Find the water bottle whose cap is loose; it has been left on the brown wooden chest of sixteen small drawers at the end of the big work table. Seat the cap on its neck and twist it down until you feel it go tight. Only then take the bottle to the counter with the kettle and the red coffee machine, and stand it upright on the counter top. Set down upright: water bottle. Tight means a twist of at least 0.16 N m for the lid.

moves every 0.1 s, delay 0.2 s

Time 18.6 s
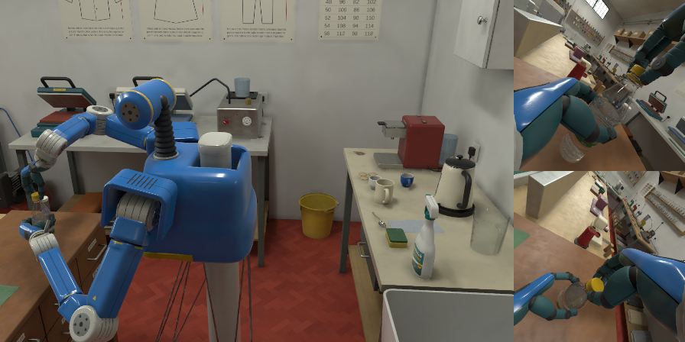C522 R313664596501600500420501561023t515528624i522566625m504565625e350614662 L313689596503517598600500497054t516489624i521420625m504418625e390709492

R501497500500558501500e513460446
R501497501500558501500e514467446
R502497501500558500500e513477449
R502497501500558500500e509490457
R501497501500558501500
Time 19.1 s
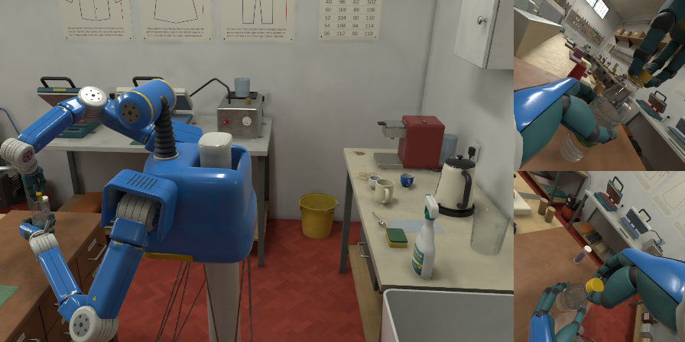C522 R313664596500600500509500600023t515528624i522566625m504565625e356594636 L313689596503517598600500497054t515489625i521420625m504419625e390709492

R501497501500558501500
R502497502499558500500e489518501
R502497503499558500500
R502496502499557500500
R503496501499558500500
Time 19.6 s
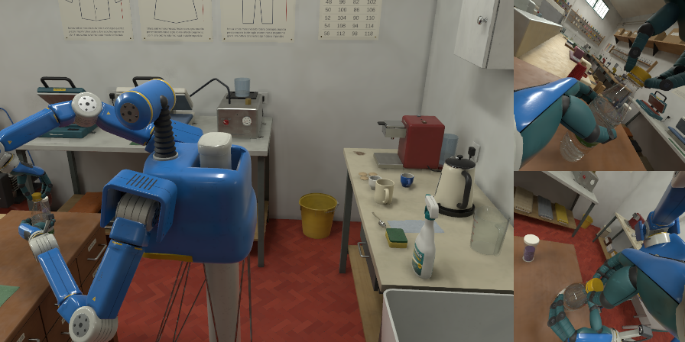C522 R313664596499600500593501537023t515528624i522566625m504565625e353599632 L312689596503517598600500497054t515489625i521420625m504419625e390709492

R503496501499557500500
R503497501499551499500
R503496502499542499500
R502496501499535500500
R502496500500530500500
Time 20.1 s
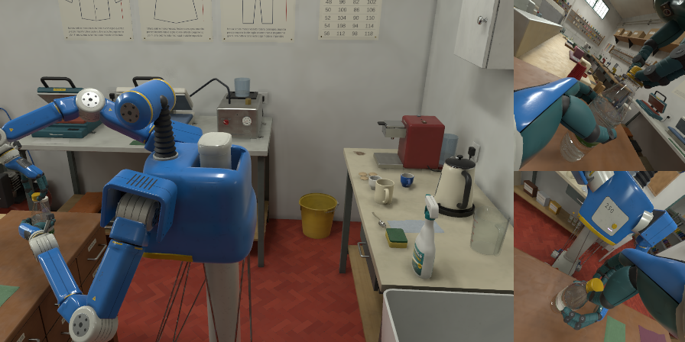C522 R313664596500600500589500454023t513528624i522566625m504565625e354597647 L312689596503517598600500497054t516489625i521420625m504419625e390709492

R502496500500525500500t507526490i498483494
R502496500499521500500
R502496501499515501500t510526490
R502496501500509501500
R501496501500505500500
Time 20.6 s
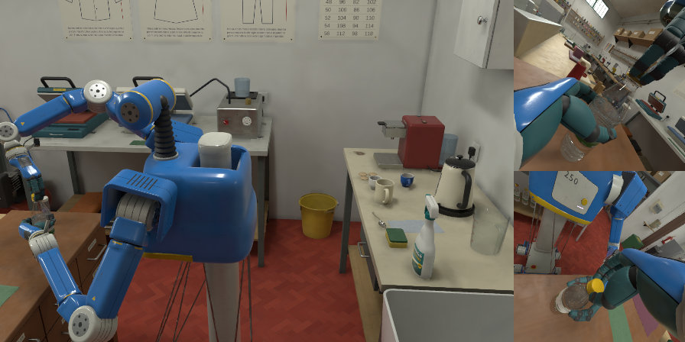C522 R313664596500600500567500425023t511528623i521566625m504566625e358593655 L313689596503517598600500497054t516489625i521420625m504419625e390709491

R501497500500504500500t512526491
R501497500500505500500
R502496500500505501500
R502496501
hold
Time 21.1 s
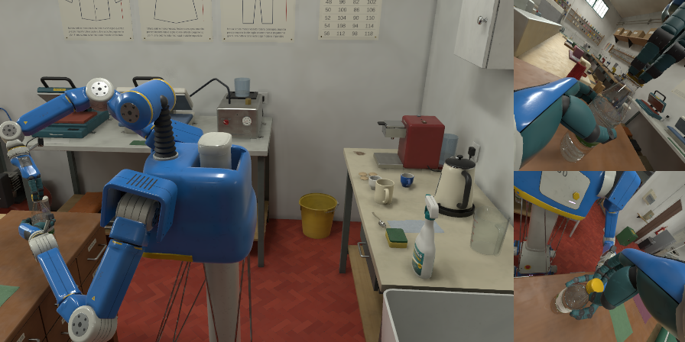C522 R313664596500600501561501421023t511528624i521566625m504566625e359591656 L312689596503517598600500497054t516489625i521420625m504418625e390709491

Rt513527490
hold
hold
hold
R502498501500500500500 L502498501500500500500
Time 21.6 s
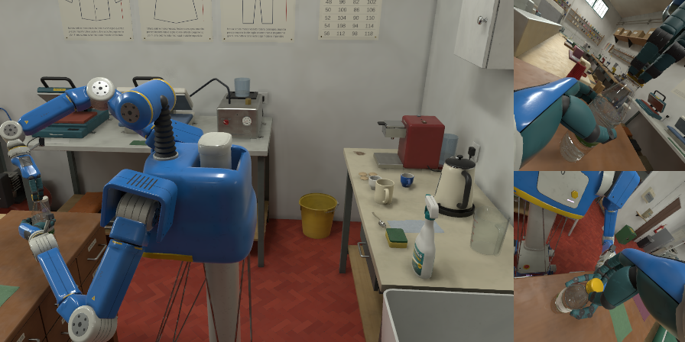C522 R313664596500600501561501421023t512528624i521566625m504565625e359591657 L312689596503517598600500497054t516489625i521420625m504418625e390708491

hold
hold
Rt513527490i498482494m500492497 L501498500
hold
Rt512526491i499483494
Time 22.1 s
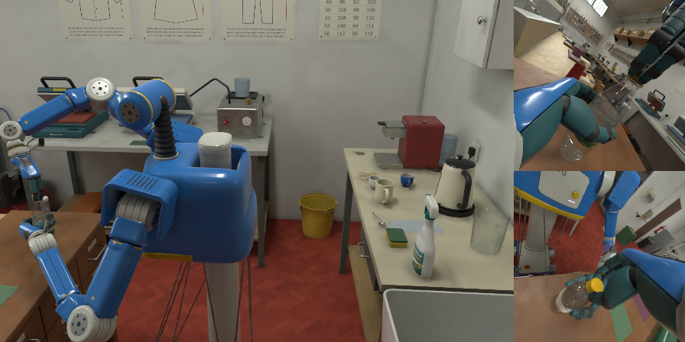C522 R313664596500600501562500422023t513528624i521566625m504565625e359592657 L313689596504517598600499496054t515489624i521420625m504418625e389708491

Rt506513497i500491498m501497499
Rt499500500i501500500m500501500
Rt499498500i500502500m500503500
R502497501t500496500i499504500m500505500
Rt501488500i499512500m500512500
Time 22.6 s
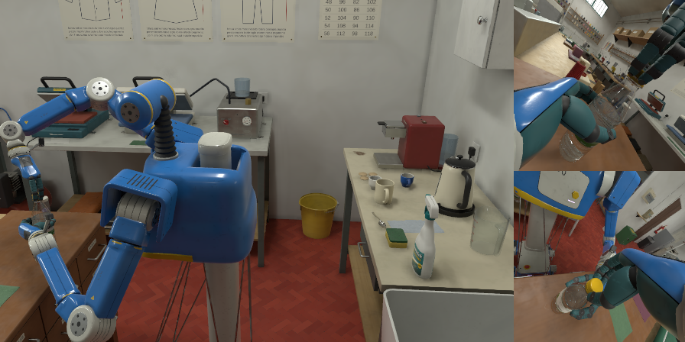C522 R313664596500600501562501421027t513526624i522568625m504566625e359591657 L313689596504517598600500496054t515489624i521420625m504418625e390708491

Rt502486500i499515500m500512501
R502489502500501501500t501490500i500509500
R503474505500503502500t501496500i500502500m500504500
R507460513500506504500
R511453523499508505500t501501500
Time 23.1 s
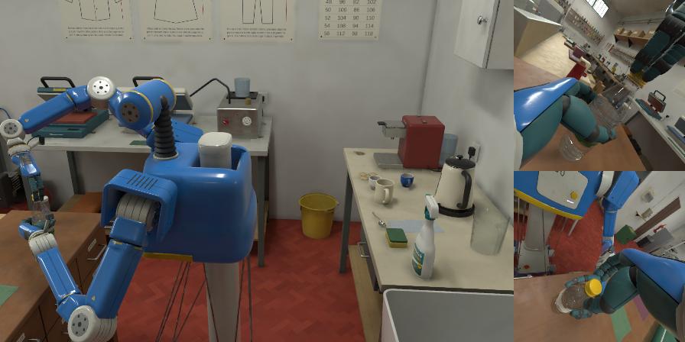C522 R313659597499600501560501420053t514513624i521581625m504579625e361589658 L312689596504517598600499496054t515489625i521420625m504419625e390708491

R514452534499508506500
R516456541500508506500
R517462546500509505500 L501493501
R518466548500509505500e538494541 L501484501
R519471551500508505500e538501542 L502471500
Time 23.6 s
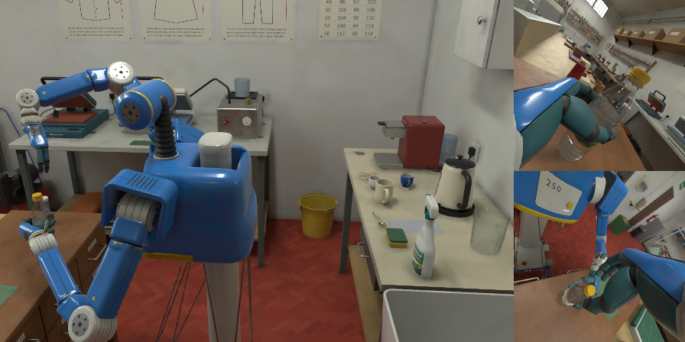C522 R319637615488599501546506411052t515513624i521580626m504580625e379578673 L313689596503518598600499497054t514489624i521420625m504418625e390708491

R520473553500508506500e537509544 L503461500
R521477554500509505500e537514542 L504456499500501501500t505470493i500521496m500513497
R520479554500510506500e536520542 L505454497500502501500
R520483555500510506500 L507456495500503500500
R521487555500510506500 L509458492500503500500
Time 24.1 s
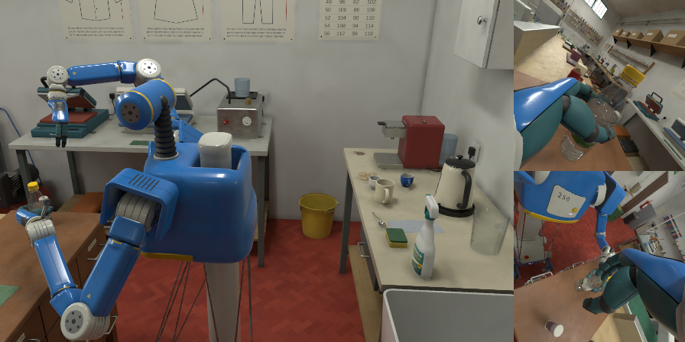C522 R327626639479598502533509406052t515513624i521580626m504580625e398583695 L313672596504517598600500495051t513487624i521422625m504420625e383705491

R520491550500510506500e535529531 L511462490500504500500
R518496542500511507500 L514468488500504501500
R513501530500510506500 L513477488500505500500t506470494
R508503516500508505500 L512485489500504500500
R503503505500505503500 L508492492500503500500
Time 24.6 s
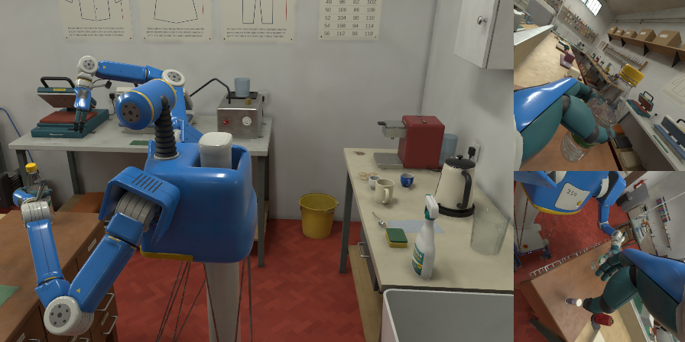C522 R335623662469595506514511402052t515513624i521580626m504580625e416597710 L319656592511518598599500489051t514487624i521422625m504420625e377697486

R501501500
R501499499
L501498499
hold
hold
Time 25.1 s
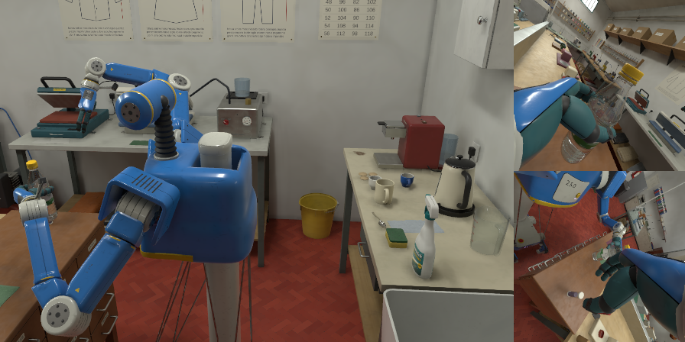C522 R335624664467594507510511401052t515513624i521580626m504580625e418600712 L321654590514518597599500486051t515488624i521422625m504420625e377696484

hold
R502499499 L502497499
R502500499
R502500499
L502498499
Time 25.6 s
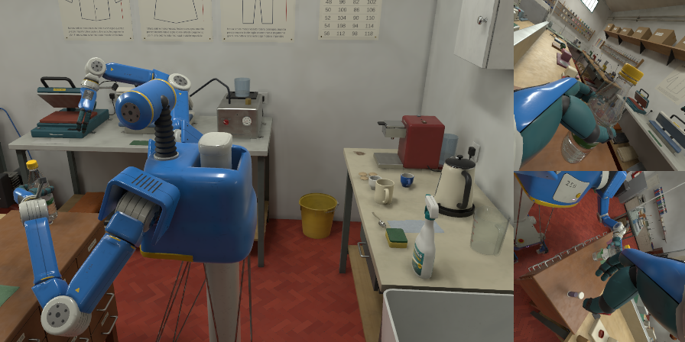C522 R336624664467594507510511401052t515513624i521580626m504580625e418600712 L321654590514518597599500486051t515488624i521422625m504420625e377696484

hold
hold
B500500499
B498499493
B495498483
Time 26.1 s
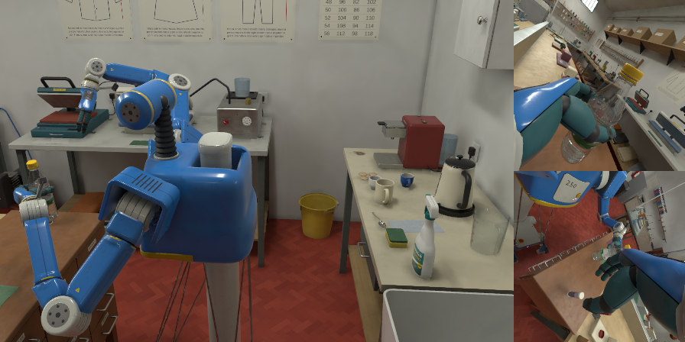C522 R336625664467594507510511401052t515513624i521580626m504580625e418600712 L321654590514518597599500486051t515488624i521422625m504420625e377696484

B492496471
B489494460
R504499502500500501500 B486493450
B484492440
B482492433
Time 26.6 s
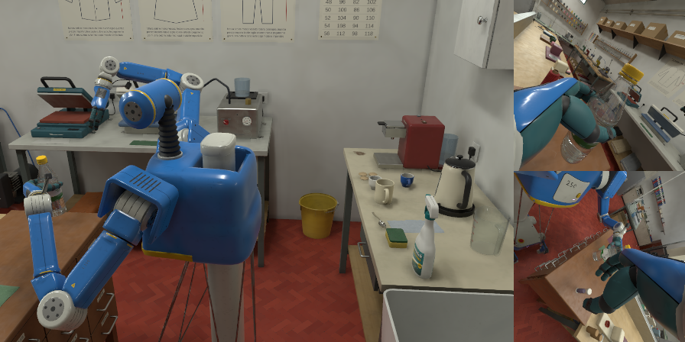C522 R350625677468594511498511401052t515513624i521580626m504580625e439600716 L327654605525518595597500474051t515488624i521422625m504420625e370696494

R503498500 B480491427
B478491424
B478490421
B478490420
B479490422
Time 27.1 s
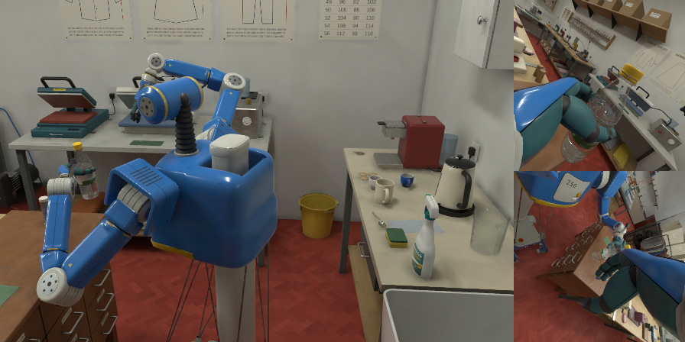C522 R390625702472594520471511405052t515513624i521580626m504580625e485600715 L348654639550518585586500449051t515488624i521422625m504420625e360696519

B479491425
B481492430
B483492437
B485493446
B487494455
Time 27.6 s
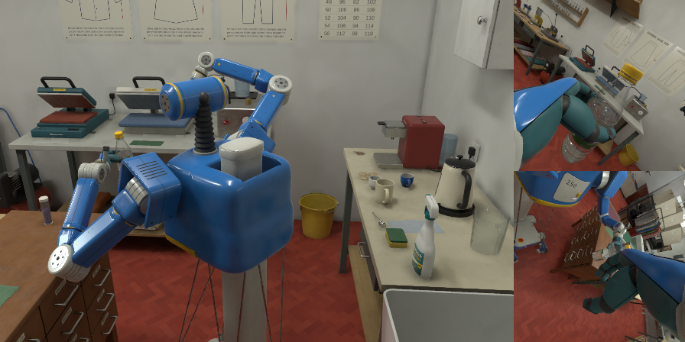C522 R435625715478594526447511416052t515513624i521580626m504580625e529600702 L377654665571518569570500428051t515488624i521422625m504420625e356696546

B491496466
B494497478
B497499489
B499499494
B501500489
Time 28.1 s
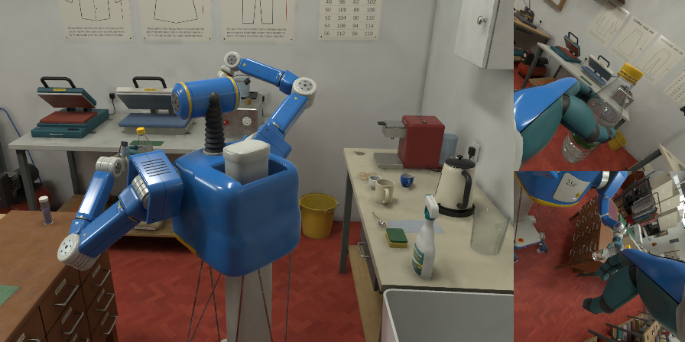C522 R454625716481594529438511422052t515513624i521580626m504580625e546600693 L391654673578518560561500421051t515488624i521422625m504420625e357696557

B501500481
B501500471
B501499462
B502499453
B502499446
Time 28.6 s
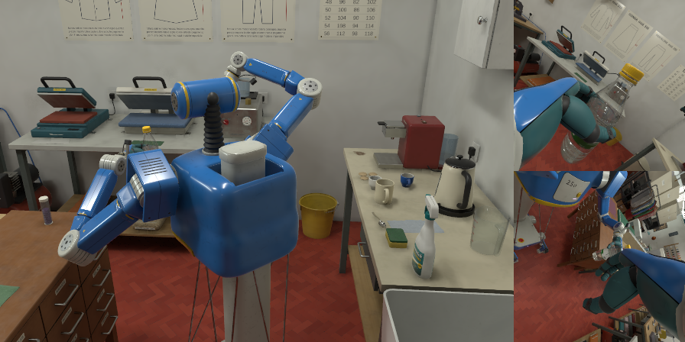C522 R464625717484594530431511428052t515513624i521580626m504580625e554600686 L398654680583518553554500416051t515488624i521422625m504420625e355696568

B501499439
B501499433
B502499427
B502498423
B502498420
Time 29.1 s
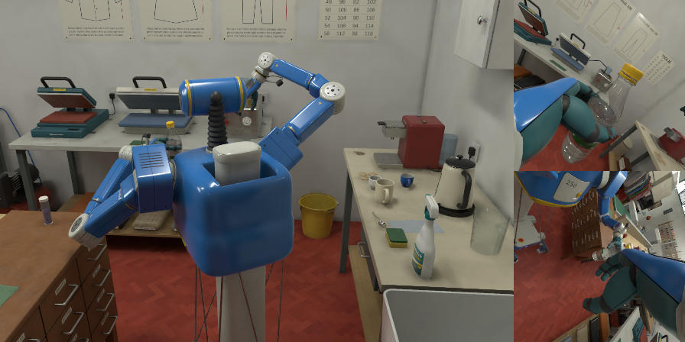C522 R495625717491594533417511446052t515513624i521580626m504580625e575600666 L422654696593518533533500406051t515488624i521422625m504420625e354696597

B502498418
B502499416
B502499417
B503499417
B503498420
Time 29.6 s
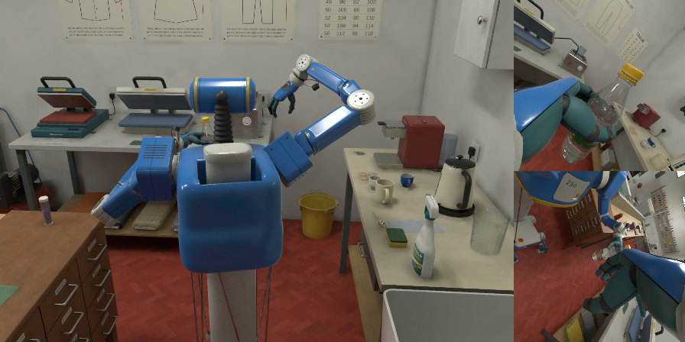C522 R537625704502594534403511476052t515513624i521580626m504580625e595600633 L461654708598518500500500400051t515488624i521422625m504420625e363696634

B502498425
B501499429
B501499433
B502499440
B502499447
